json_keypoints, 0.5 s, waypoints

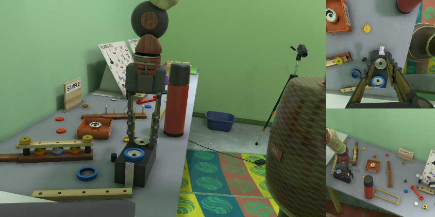R 560 7 78, 1 0 -100, -100 1 -1, 38. Camera 542 586 350, -5 -95 -32, -100 2 8
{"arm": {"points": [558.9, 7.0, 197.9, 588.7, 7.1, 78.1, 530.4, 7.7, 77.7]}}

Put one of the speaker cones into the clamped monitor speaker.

{"arm": {"points": [558.9, 6.2, 195.6, 596.1, 6.2, 75.8, 522.7, 7.1, 75.5]}}
